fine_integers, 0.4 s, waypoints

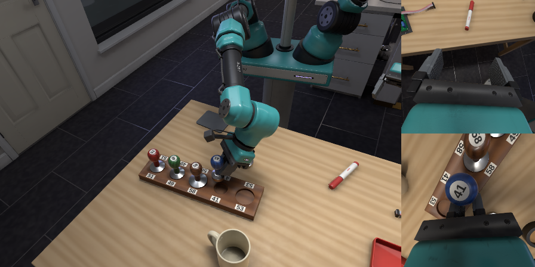R 844 -28 80, 34 -42 -84, -77 -63 0, 17. L 480 403 157, 74 -30 -60, -43 -90 -8, 94. Camera 1308 152 716, -64 -33 -70, -38 92 -9
84397,-2776,8026,25292,-11959,7456,1737,48049,40276,15662,26256,-6513,13337,9400

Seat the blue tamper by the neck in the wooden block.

86463,-1363,6699,25348,-11844,7579,1152,48051,40288,15656,26244,-6515,13338,9400
